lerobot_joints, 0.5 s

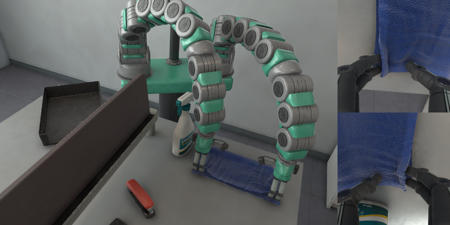R joints 1 15 -23 19 38 19 40, 614 23 29, 0 0 -100, 88 -48 0, 41, tips 0 -29 145, 12 28 146, -12 28 146. L joints -20 21 17 11 -16 23 -34, 755 251 29, 0 0 -100, -88 48 0, 41, tips 0 30 145, 12 -28 146, -12 -28 147. Camera 1311 -207 814, -79 11 -61, 12 99 3
{"right_j1.pos": 1.1, "right_j2.pos": 14.8, "right_j3.pos": -22.9, "right_j4.pos": 18.9, "right_j5.pos": 37.7, "right_j6.pos": 18.9, "right_j7.pos": 39.8, "right_grip.pos": 32, "right_thumb_x.pos": 0.0, "right_thumb_y.pos": -29.4, "right_thumb_z.pos": 145.3, "right_index_x.pos": 11.5, "right_index_y.pos": 28.4, "right_index_z.pos": 146.4, "right_middle_x.pos": -11.5, "right_middle_y.pos": 28.4, "right_middle_z.pos": 146.4, "left_j1.pos": -19.6, "left_j2.pos": 20.6, "left_j3.pos": 17.0, "left_j4.pos": 11.1, "left_j5.pos": -16.2, "left_j6.pos": 23.4, "left_j7.pos": -33.9, "left_grip.pos": 32, "left_thumb_x.pos": 0.0, "left_thumb_y.pos": 29.6, "left_thumb_z.pos": 145.2, "left_index_x.pos": 11.5, "left_index_y.pos": -27.8, "left_index_z.pos": 146.3, "left_middle_x.pos": -11.5, "left_middle_y.pos": -28.5, "left_middle_z.pos": 146.6}

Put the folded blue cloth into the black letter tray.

{"right_j1.pos": 4.5, "right_j2.pos": 15.2, "right_j3.pos": -22.5, "right_j4.pos": 17.1, "right_j5.pos": 34.2, "right_j6.pos": 20.4, "right_j7.pos": 41.1, "right_grip.pos": 32, "right_thumb_x.pos": 0.0, "right_thumb_y.pos": -29.2, "right_thumb_z.pos": 145.3, "right_index_x.pos": 11.5, "right_index_y.pos": 28.5, "right_index_z.pos": 146.3, "right_middle_x.pos": -11.5, "right_middle_y.pos": 29.3, "right_middle_z.pos": 147.0, "left_j1.pos": -20.3, "left_j2.pos": 22.0, "left_j3.pos": 15.9, "left_j4.pos": 8.4, "left_j5.pos": -12.5, "left_j6.pos": 25.9, "left_j7.pos": -34.8, "left_grip.pos": 32, "left_thumb_x.pos": 0.0, "left_thumb_y.pos": 29.4, "left_thumb_z.pos": 145.2, "left_index_x.pos": 11.5, "left_index_y.pos": -27.7, "left_index_z.pos": 146.3, "left_middle_x.pos": -11.5, "left_middle_y.pos": -28.2, "left_middle_z.pos": 146.5}
